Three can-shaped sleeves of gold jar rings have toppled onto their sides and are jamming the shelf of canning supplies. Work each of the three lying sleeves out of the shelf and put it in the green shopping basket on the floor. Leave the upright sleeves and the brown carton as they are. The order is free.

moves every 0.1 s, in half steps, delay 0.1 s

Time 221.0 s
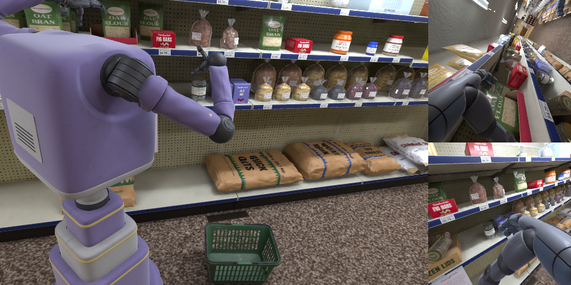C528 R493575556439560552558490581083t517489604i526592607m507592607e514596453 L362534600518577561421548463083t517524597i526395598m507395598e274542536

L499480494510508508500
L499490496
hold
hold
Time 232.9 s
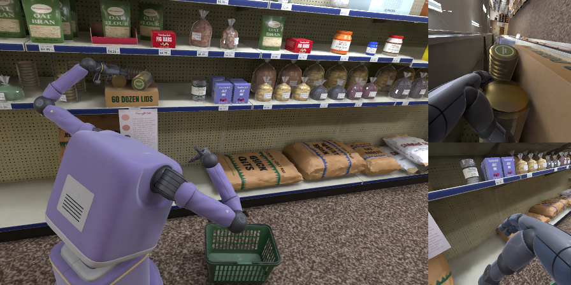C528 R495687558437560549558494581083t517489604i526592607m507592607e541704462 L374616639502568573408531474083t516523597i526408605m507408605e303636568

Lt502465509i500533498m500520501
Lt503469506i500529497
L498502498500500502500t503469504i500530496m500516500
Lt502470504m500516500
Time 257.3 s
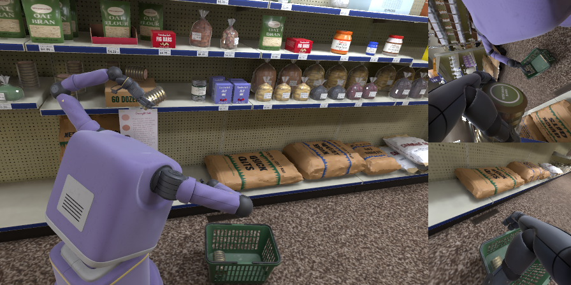C528 R515755560463592511571520567083t517473595i526608597m507608597e547690473 L424630590556560557443478579083t516512604i526413606m507413606e320621583

R451400521514476499500e509468512 L508534470508524517500
R451398519516476499500e507466515 L505532468508524517500
R451398517516478499500 L504532471505526515500t499481503i500532498m500522501
R451398517516478497500 L504530471507526513500e522496526
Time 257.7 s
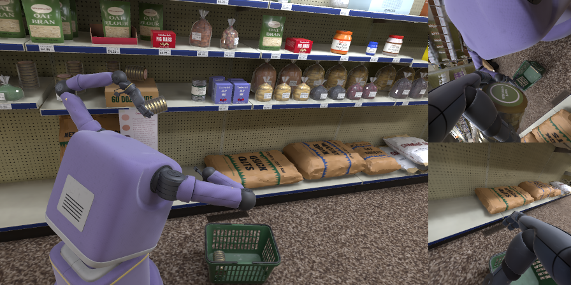C528 R506737564462591515560512579083t517473595i526608597m507608597e548684475 L426637584558563551459468586083t516512604i526413606m507413606e323619585

R450400515516476497500 L502530471509526512500e523500528
R450398513516476497500 L500528471508526510500
R451400509516478497500 L498528474508526510500
R448398507515478495500 L497526476508524508500
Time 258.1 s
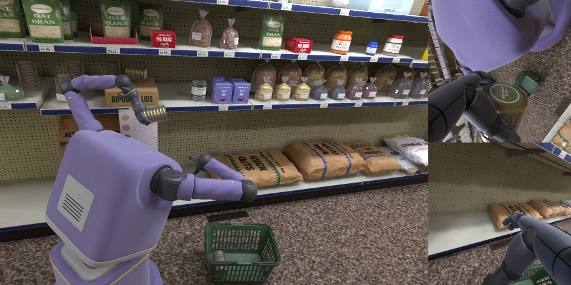C528 R494712568462590519544500590083t517473595i526608597m507608597e549674480 L426645577562566542483459590083t516512604i526413606m507413606e328619590

R448400507517478494500 L496524480508522507500
R446398506517478494500e496452528 L494522483505520505500
R447400503517478494500e493448526 L495518485505516505500
R447400501517478494500 L495510489503512503500
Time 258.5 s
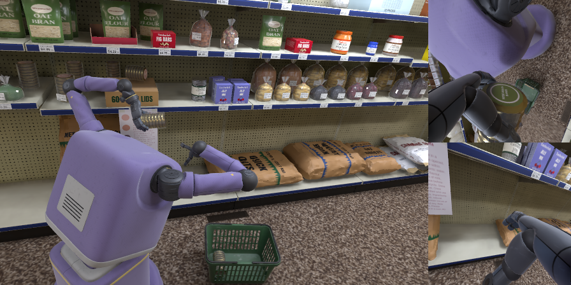C528 R483691570463590524528486595083t517473595i526608597m507608597e548664486 L426650574565567536498455589083t516512604i526413606m507413606e329619591

R447400499519478494500 L499504494502506502500
R445400500519478494500
R444400498519478494500
R444400496519480494500e483448524
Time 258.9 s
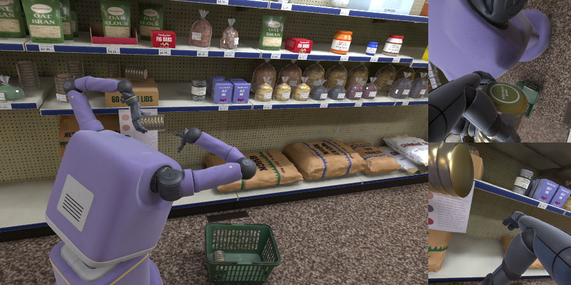C528 R471670570463588530512472595083t517473595i526608597m507608597e545654492 L426651573565567535500454589083t516512604i526413606m507413606e330619592

R445400494519480494500e480446521 Lt500481503i500533498
R445402494519480492500
R449410493519482494500
R453422492517484494500
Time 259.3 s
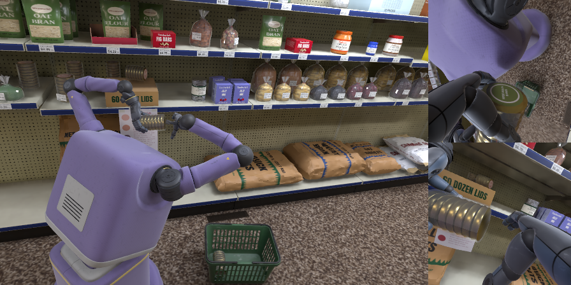C528 R459649569463585537496459591083t517473595i526608597m507608597e541642497 L426651573565567535500454589083t517512604i526413606m507413606e330619592

R463438492513488495500
R474454493510492498500
R487476497
R498490498
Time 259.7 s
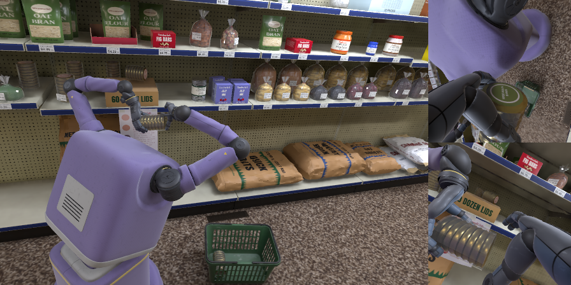C528 R453639568462583540489453587083t517473595i526608597m507608597e538637499 L426651573565567535500454589083t517512604i526413606m507413607e330619592

hold
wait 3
R499500496
hold
hold
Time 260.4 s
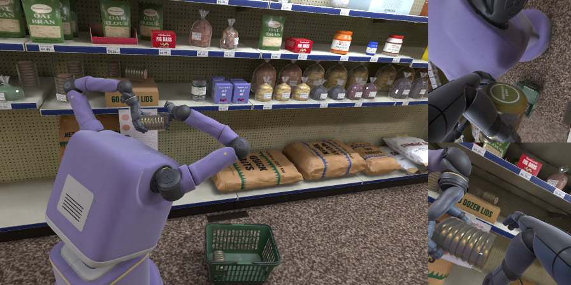C528 R453640568462583540489453587083t517473595i526608597m507608597e538637499 L426651573565567535500454589083t517512604i526413606m507413607e330619592

R486510509500498498500
R473522518502496498500
R464532522 L498498498
R465532518500498500500
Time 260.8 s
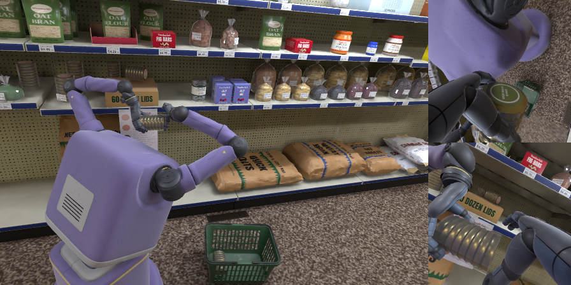C528 R449644572462583540487452587083t517473595i526608597m507608597e535638504 L426651573565567535500454589083t517512604i526413606m507413607e330619592

R468528513
R475522510e488504521
R486512503e492504512
Re499506504
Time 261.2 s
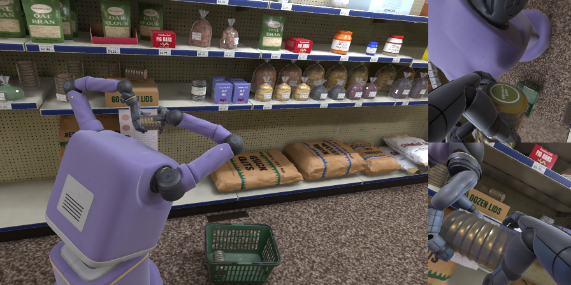C528 R444649575462584540487453587083t517473595i526608597m507608597e532639509 L425651573565567535500454589083t517512604i526413606m507413607e330619592

hold
hold
Rt500503502i500493504m500493504
Rt500511507i500487508m500487508
Rt500512507i500487508m500487508
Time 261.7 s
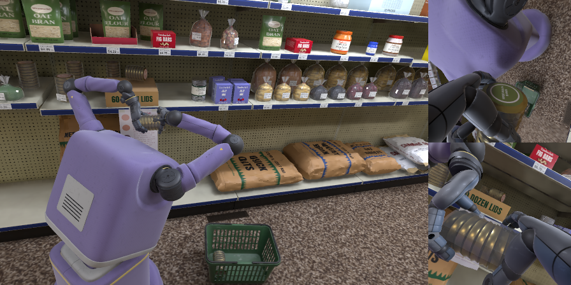C528 R444650574462584540487453587083t517474596i526605599m507605599e532639510 L425651573565567535500454589083t517512604i526413606m507413607e330619592

Ri500488506m500488506
Rt500506503i500489503m500489503
Ri500489502m500494501
Rt500498499i500490501m500503499
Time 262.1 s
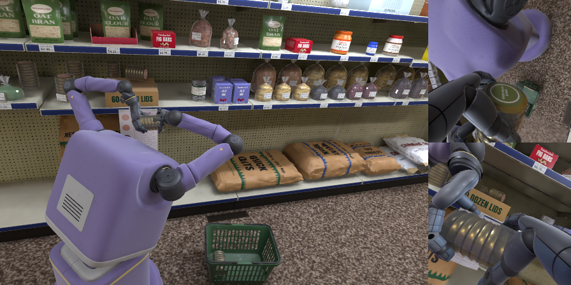C528 R444649575462583540487453587083t517486602i526591606m507591606e533639510 L425652573565567535500454589083t516511604i526412606m507413606e330619592

Rt500498498i500493501m500496501
Rt500513503i500483502m500490502
Rt501529505i500472500m500484502
Rt501532505i500470499m500484502
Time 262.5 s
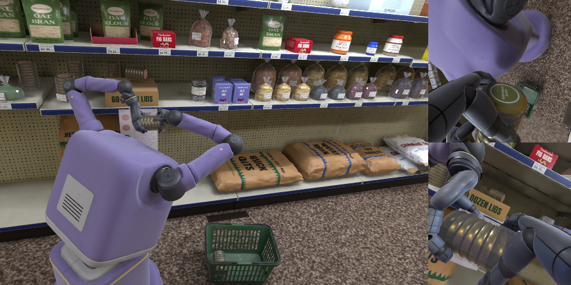C528 R444649575462583540487453587083t517489603i526587607m507587607e533639510 L425652573565568534501454589083t516511604i526412606m507412606e330619592

Rt501531503i500468496m500481500
Rt500534502
hold
Rt500535502m500483500
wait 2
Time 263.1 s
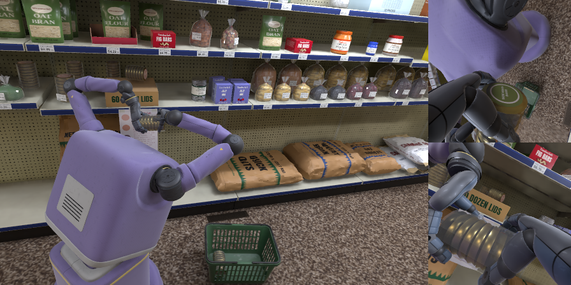C528 R444649575462584539487453587081t518489604i526586607m507586607e533639509 L425652573565568534502454589083t515511604i526412606m507412607e330618592

R497500497 L500496498500500500500
Lt502481503i500534498m500521501
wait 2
L500498498500500500500
hold
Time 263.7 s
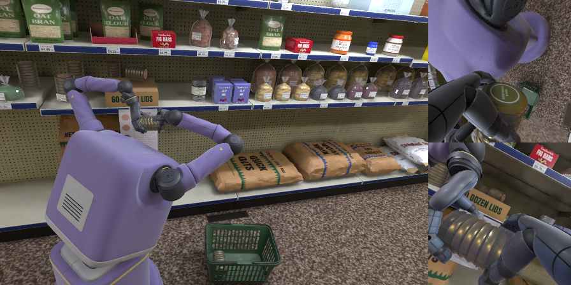C528 R444649575462584539487453587081t518489604i526586607m507586607e532639510 L425652573565568534502453588083t516511604i526412607m507412607e330618592

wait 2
Lt502484503i500524500m500515501
Rt499534502m500482500 Lt500496501i500507501m500504501
Lt500501500i500499500m500499500
Lt500504499i500497500m500497500
Lt500505498i500496499m500497499
